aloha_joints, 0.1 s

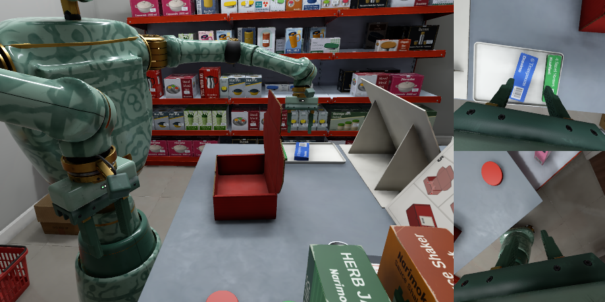R joints 120 45 -127 106 -100 80 -152, 468 -246 996, 0 0 -100, 4 -100 0, 46. L joints 91 69 -98 70 131 -86 -44, 495 507 945, 9 -21 -97, -91 -41 1, 61. Torso joints 349. Base. Camera 826 -420 1301, -53 74 -41, 82 57 -3
[1.587, 1.212, -1.712, 1.219, 2.280, -1.495, -0.773, 0.56, 2.103, 0.778, -2.214, 1.847, -1.754, 1.390, -2.648, 0.42, 0.349, 0.000, 0.000, 0.000]

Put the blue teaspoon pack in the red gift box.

[1.545, 1.121, -1.689, 1.038, 2.323, -1.527, -0.950, 0.56, 2.105, 0.780, -2.215, 1.850, -1.754, 1.390, -2.647, 0.42, 0.349, 0.000, 0.000, 0.000]
